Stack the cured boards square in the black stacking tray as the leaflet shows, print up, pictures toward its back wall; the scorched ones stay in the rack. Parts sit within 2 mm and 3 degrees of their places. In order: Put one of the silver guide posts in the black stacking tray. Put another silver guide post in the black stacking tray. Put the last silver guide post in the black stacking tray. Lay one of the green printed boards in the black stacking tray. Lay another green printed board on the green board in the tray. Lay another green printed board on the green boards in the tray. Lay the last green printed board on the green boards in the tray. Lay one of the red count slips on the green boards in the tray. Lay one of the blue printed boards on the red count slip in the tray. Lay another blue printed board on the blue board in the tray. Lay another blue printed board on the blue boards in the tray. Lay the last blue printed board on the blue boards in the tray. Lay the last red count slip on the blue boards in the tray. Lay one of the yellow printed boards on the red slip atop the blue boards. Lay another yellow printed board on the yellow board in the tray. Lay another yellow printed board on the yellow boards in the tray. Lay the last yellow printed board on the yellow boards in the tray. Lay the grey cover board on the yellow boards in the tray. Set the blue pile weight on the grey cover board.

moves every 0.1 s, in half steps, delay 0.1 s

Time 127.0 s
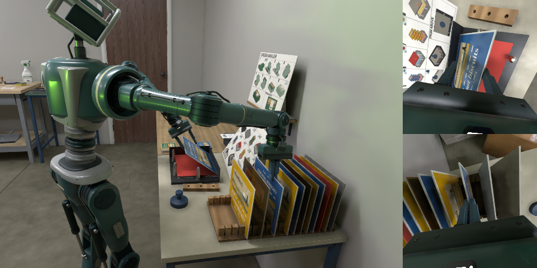C520 R573610446501598482401498483002e510540417 L495622543552585491415550486061e411534579

R500500500 L472554495
L473554496
L476554496
L482550497
L487546498
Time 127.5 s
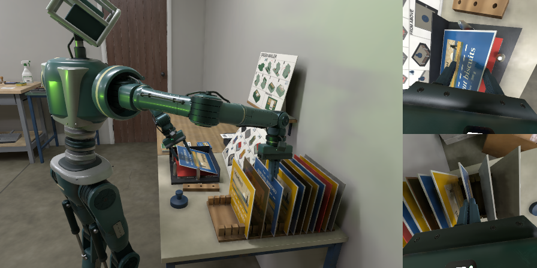C520 R573610446501598482401498483002e510540417 L488636542552585491415550486062e410544581

L490540498
L493532500
L493520500
L488508499
L483500496
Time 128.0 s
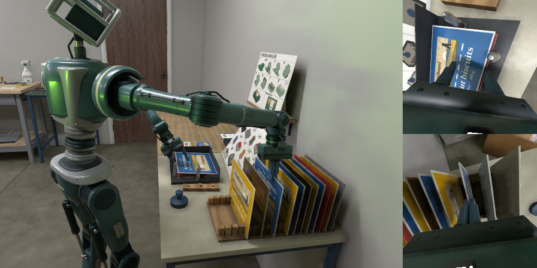C520 R573610446501598482401498483002e510540417 L486645542552585491415550486062e408552580

L481500496e492496509
L483500496
hold
hold
hold
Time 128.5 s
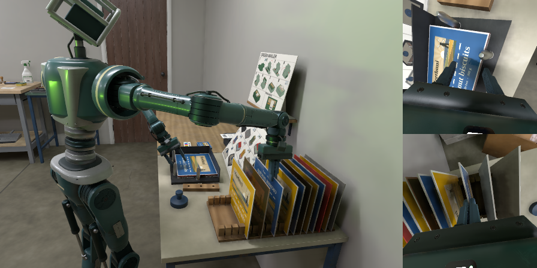C520 R573610446501598482401498483002e510540417 L482645541552585491415551486061e407552582

R500484500 L502484501
R502464501 L504462501
R502436504504500501500 L509426504
R503414507513500502500 L511398505497500501471e500412510
R502392518533502506500 L500382510494504498500e482400519
